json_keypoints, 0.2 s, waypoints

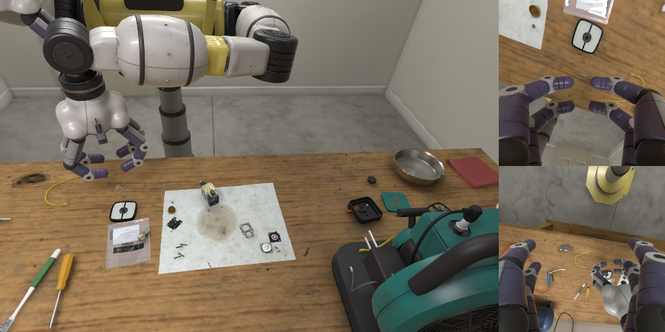R 549 -239 1170, 0 0 -100, -21 98 0, 202, tips 29 -117 235, 29 116 235, -29 116 235, -29 -116 235. L 679 -62 967, -4 0 -100, 39 -92 -2, 31, tips 29 29 211, 29 -28 211, -29 -28 210, -29 28 210. Camera 1317 226 1561, -73 10 -68, 8 100 5
{"right": {"points": [549.1, -238.5, 1290.1, 572.5, -347.0, 1170.3, 525.4, -130.3, 1170.0], "thumb": [29.5, -116.6, 234.7], "index": [29.5, 116.4, 234.7], "middle": [-29.5, 116.4, 234.7], "ring": [-29.5, -116.4, 234.7]}, "left": {"points": [683.5, -62.7, 1087.3, 688.7, -86.1, 967.0, 668.6, -38.8, 967.9], "thumb": [29.5, 28.8, 211.0], "index": [29.5, -28.2, 210.5], "middle": [-29.5, -28.1, 210.4], "ring": [-29.5, 28.2, 210.3]}}

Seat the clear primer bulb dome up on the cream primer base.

{"right": {"points": [548.9, -237.7, 1289.9, 572.5, -346.0, 1169.8, 525.4, -129.3, 1169.9]}, "left": {"points": [681.4, -69.0, 1069.1, 688.0, -94.5, 949.1, 667.8, -46.7, 949.1], "thumb": [29.5, 30.2, 211.0], "index": [29.5, -28.1, 211.4], "middle": [-29.5, -27.3, 210.4], "ring": [-29.5, 27.3, 210.3]}}
